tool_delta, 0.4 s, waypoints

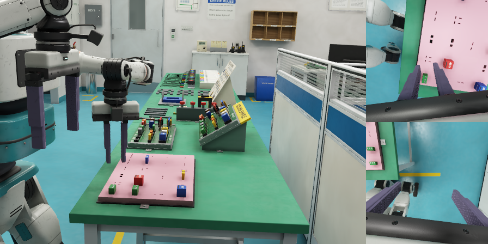R -250 219 774, 0 100 0, -19 0 -98, 128. L -185 380 1091, 0 100 1, 96 0 27, 32. Base. Camera 1280, 1 24 97, 100 -3 0

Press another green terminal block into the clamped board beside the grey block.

R500500500500500500500 L445483523499499535500 B500500500
